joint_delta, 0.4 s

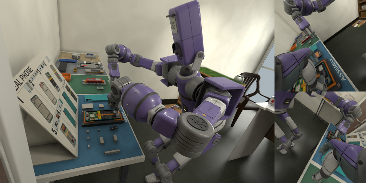R joints 108 70 -56 110 113 -91 -48, 434 -261 67, -1 -15 -99, 0 99 -15, 73, tips 15 3 124, 24 91 126, 6 91 125, -10 40 66. L joints 123 36 -84 104 105 -60 -26, 478 -11 26, 0 -2 -100, 1 100 -2, 31, tips 17 -16 107, 17 -79 108, 6 -45 64, -11 -42 57. Torso joints 289. Base. Camera 643 568 442, -38 -82 -42, -93 34 17

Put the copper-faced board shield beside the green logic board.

R499499499501498501500499t500500500i500500500r500500499 L523384478447473527570503t499502502i499498503m500501509r501502507 T501
